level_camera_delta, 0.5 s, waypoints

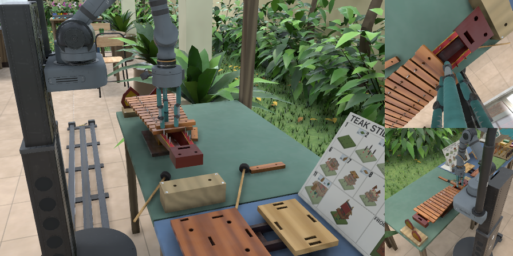R -85 442 1140, 0 100 0, 30 0 -95, 41. Base. Camera 614, 0 38 93, 100 0 0

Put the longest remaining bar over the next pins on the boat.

R497513500499500501489 B500500500
